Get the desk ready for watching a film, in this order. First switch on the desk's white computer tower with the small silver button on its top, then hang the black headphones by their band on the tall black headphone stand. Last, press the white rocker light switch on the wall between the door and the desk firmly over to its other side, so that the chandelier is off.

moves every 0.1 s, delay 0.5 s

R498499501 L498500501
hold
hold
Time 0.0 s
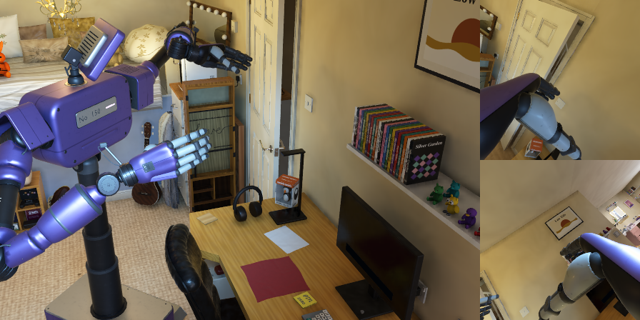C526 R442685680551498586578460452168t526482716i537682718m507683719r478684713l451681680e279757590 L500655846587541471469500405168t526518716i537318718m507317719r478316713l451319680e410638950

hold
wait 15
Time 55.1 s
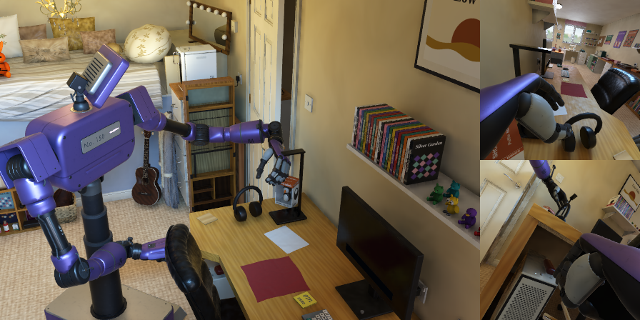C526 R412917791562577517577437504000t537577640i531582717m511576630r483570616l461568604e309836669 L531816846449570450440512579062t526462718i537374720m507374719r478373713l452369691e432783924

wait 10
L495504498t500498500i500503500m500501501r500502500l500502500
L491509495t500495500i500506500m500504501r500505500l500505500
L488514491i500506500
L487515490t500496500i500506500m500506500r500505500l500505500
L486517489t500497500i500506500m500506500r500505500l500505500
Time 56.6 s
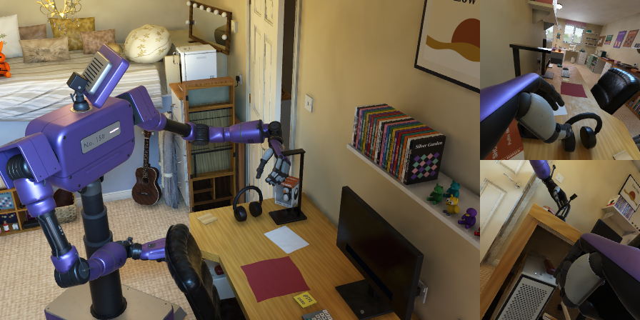C526 R412917791562577517577437504000t537577640i531582717m511576630r483570616l461568604e309836669 L531816846449570450440512579062t526462718i537374720m507374719r478373713l452369691e432783924

L486516489t500497500i500506500m500506500r500505500l500505500
L488513491499501501500t500496500i500506500m500506500r500505500l500505500
L490510493t499496500i500506500m500506500r500505500l500505500
L493507495t499496500i500506500m500506500r500505500l500505500
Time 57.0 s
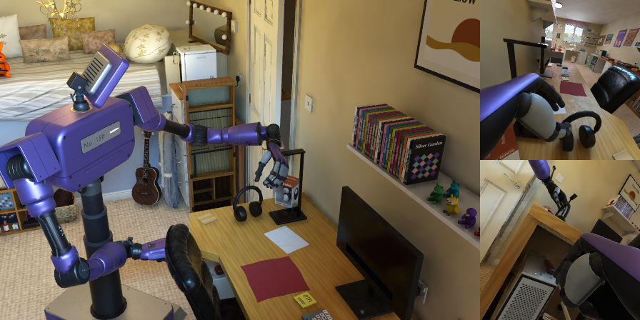C526 R412917791562577517577437504000t537577640i531582717m511576630r483570616l461568604e309836669 L528821843449570450440512579053t527458717i537380720m507377720r478378713l452374691e430785924

L494505497t500496500i500506500m500506500r500505500l500505500
Lt500496500i500506500m500506500r500505500l500505500
L498500500t500495500i500506500m500506500r500505500l500505500
Lt500495500i500506500m500506500r500505500l500505500
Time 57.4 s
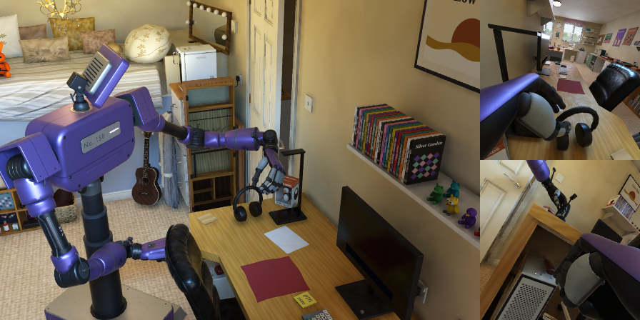C526 R412917791562577517577437504000t537577640i531582717m511576630r483570616l461568604e309836669 L523827838448570450440512579041t527454718i536388720m507385720r478384713l452380691e426790925

Lt500495500i500507500m500506500r500505500l500505500
Lt500495500i500507499m500506499r500505500l500505500
Lt500499500i500504499m500506499r500505500l500505500
Li500501500m500506500r500505500l500505500
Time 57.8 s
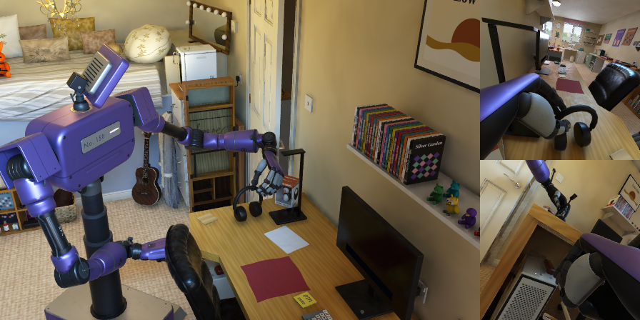C526 R412917791562577517577437504000t537577640i531582717m511576630r483570616l461568604e309836669 L522829837448569450440512579029t526449718i536395720m507393720r478391713l452387691e424791924

Lt501487497i500507498m500502499r500509500l500510500
Lt502474492i499513495m500504497
Lt503464488i499518493m500506495
Lt503467489m500508496r500504498
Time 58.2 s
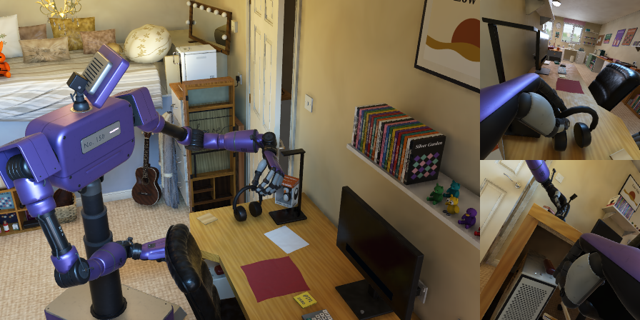C526 R412917791562577517577437504000t537577640i531582717m511576630r483570616l461568604e309836669 L522829837448569450440512579018t526445718i537402720m507400719r478397713l452393691e424791924

Li499519493m500509496r500505498l500501500
hold
hold
hold
